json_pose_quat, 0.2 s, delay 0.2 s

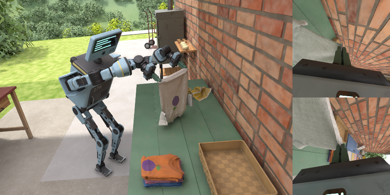R 771 -72 1170, 86 -16 -48, 47 -9 88, 3. L 818 215 1172, 86 -15 -49, 48 -8 87, 3. Base. Camera 1494 -1178 1717, -54 71 -45, 82 57 -9
{"right": {"position": [0.771, -0.072, 1.170], "rotation": [0.392, 0.661, 0.550, 0.325], "gripper": 0.003}, "left": {"position": [0.818, 0.215, 1.172], "rotation": [0.388, 0.657, 0.558, 0.326], "gripper": 0.003}, "base": [0.000, 0.000, 0.000]}

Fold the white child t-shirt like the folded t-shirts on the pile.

{"right": {"position": [0.746, -0.067, 1.119], "rotation": [0.377, 0.670, 0.559, 0.311], "gripper": 0.000}, "left": {"position": [0.793, 0.220, 1.121], "rotation": [0.371, 0.666, 0.566, 0.313], "gripper": 0.000}}
